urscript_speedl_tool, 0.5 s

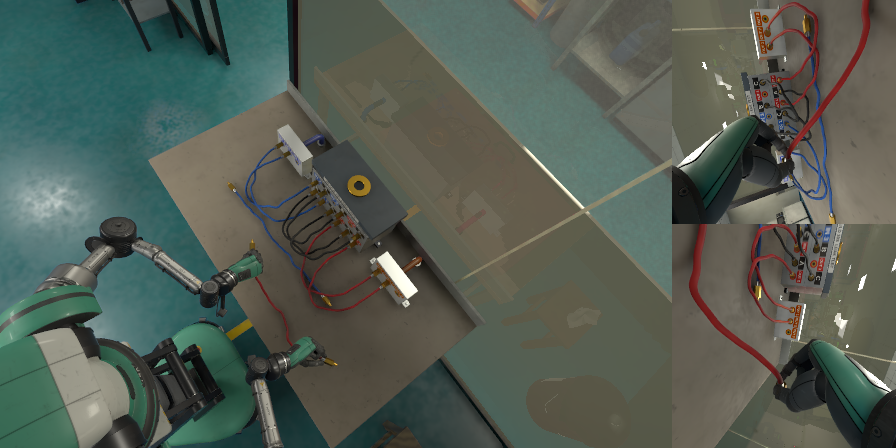R 68 1213 32, 74 58 -32, 39 0 92, 0, tips 15 36 124, 16 57 124, 7 45 63, -10 43 57, -22 42 51. L -166 1213 354, -7 59 81, -100 0 -8, 0, tips 16 -37 124, 17 -58 125, 7 -45 63, -10 -43 56, -22 -42 51. Base. Camera 1354, 8 93 36, 100 -9 0

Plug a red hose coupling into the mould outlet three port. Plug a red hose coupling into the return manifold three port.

speedl(in_tool([-0.020, 0.045, -0.093, -0.31, -0.01, -0.23]), a=5) # right
rq_move(255) # right
set_thumb([0.000, 0.000, 0.000]) # right
set_index([0.000, 0.000, 0.000]) # right
set_middle([0.000, 0.000, 0.000]) # right
set_ring([0.000, 0.000, 0.000]) # right
set_little([0.000, 0.000, 0.000]) # right
speedl(in_tool([-0.047, -0.010, -0.052, 0.29, 0.01, 0.23]), a=5) # left
rq_move(254) # left
set_thumb([0.000, 0.000, 0.000]) # left
set_index([0.000, 0.000, 0.000]) # left
set_middle([0.000, 0.000, 0.000]) # left
set_ring([0.000, 0.000, 0.000]) # left
set_little([0.000, 0.000, 0.000]) # left
set_base([0.000, 0.000, 0.000])
